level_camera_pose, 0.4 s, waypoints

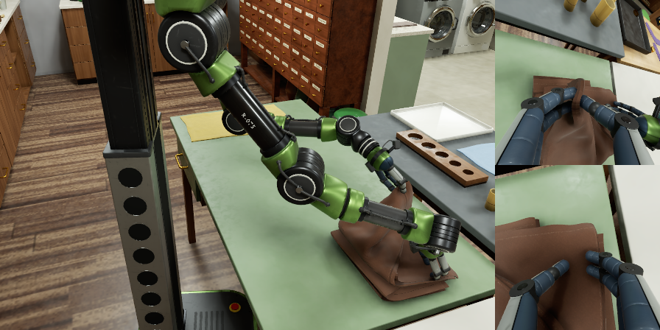R 502 831 834, 37 92 14, 27 4 -96, 24, tips 0 -21 145, 12 20 147, -12 20 147. L 460 718 1039, 62 75 -23, 19 -43 -88, 2, tips 0 9 142, 12 -8 145, -12 -10 145. Base. Camera 1687, 0 52 85, 100 0 0
R626708459537592514527504404024t500500500i500500500m500500500 L615679510562575477519457412002t500500500i500500500m500500500 B500500500

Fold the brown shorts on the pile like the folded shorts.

R625709459536592515527505404028m500508503 L616684515554583490529470409000t500485493i500512495m500513494
